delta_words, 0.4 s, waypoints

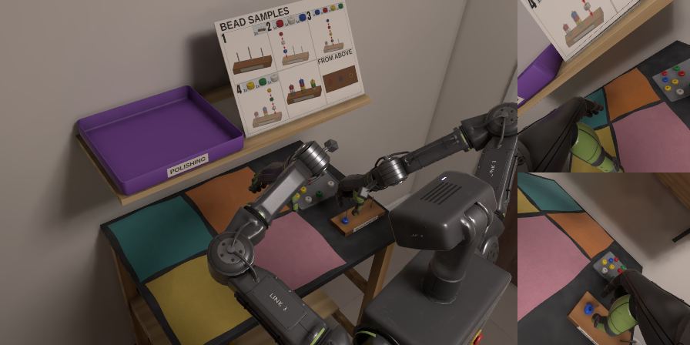R 286 1035 1059, 0 100 -1, -71 0 71, 19, tips 15 23 124, 15 71 126, 7 43 74, -10 41 66, -21 39 60. L 67 885 943, 0 100 0, 71 0 -70, 96, tips 15 12 123, 21 -106 124, 4 -106 125, -13 -107 122, -28 -104 102. Base. Camera 1119, 1 65 76, 100 -2 0

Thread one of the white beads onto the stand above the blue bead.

R left 14 up 13 away 50 tipaway 0 close 1t500500500i500500500m500500500r500500499l501501499 L right 0 tipaway 0
